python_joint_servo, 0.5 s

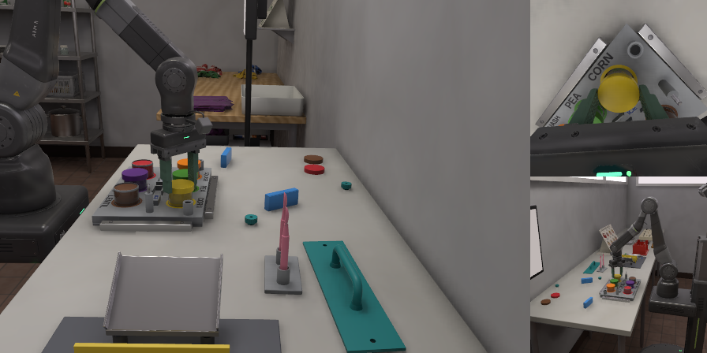R joints 0 26 108 1 46 43, 430 -60 929, 0 1 -100, -68 -73 -1, 58. Torso joints 453. Base. Camera 558 -970 1268, 6 94 -33, 100 -5 4
arm.servo_j([-0.007, 0.459, 1.884, 0.016, 0.796, 0.748])
arm.gripper.move(0.058)
torso.move(0.453)
base.move(0.000, 0.000, 0.000)

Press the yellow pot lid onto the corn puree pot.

arm.servo_j([0.006, 0.466, 1.889, 0.038, 0.775, 0.723])
arm.gripper.move(0.069)
